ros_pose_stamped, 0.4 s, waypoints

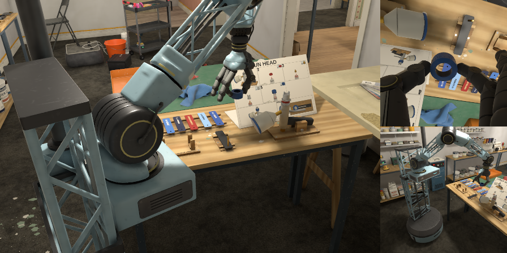R 686 399 1025, -2 0 -100, -99 11 2, 44, tips 0 -34 176, 30 99 175, 0 33 178, -30 99 175. Base. Camera -149 -696 1628, 42 76 -49, 87 -50 -4
pose: {position: {x: 0.6855, y: 0.3988, z: 1.0252}, orientation: {x: 0.667, y: -0.745, z: -0.006, w: 0.007}}
gripper: {position: 0.0439}
thumb: {thumb_x: 0.0000, thumb_y: -0.0345, thumb_z: 0.1758}
index: {index_x: 0.0303, index_y: 0.0987, index_z: 0.1752}
middle: {middle_x: 0.0000, middle_y: 0.0327, middle_z: 0.1778}
ring: {ring_x: -0.0303, ring_y: 0.0987, ring_z: 0.1752}
base: {forward: 0.0000, left: 0.0000, turn_left: 0.000}

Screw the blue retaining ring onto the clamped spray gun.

pose: {position: {x: 0.7753, y: 0.3488, z: 1.0616}, orientation: {x: 0.656, y: -0.755, z: -0.008, w: 0.008}}
gripper: {position: 0.0289}
thumb: {thumb_x: 0.0000, thumb_y: -0.0246, thumb_z: 0.1737}
index: {index_x: 0.0303, index_y: 0.0985, index_z: 0.1753}
middle: {middle_x: 0.0000, middle_y: 0.0174, middle_z: 0.1737}
ring: {ring_x: -0.0303, ring_y: 0.0986, ring_z: 0.1752}
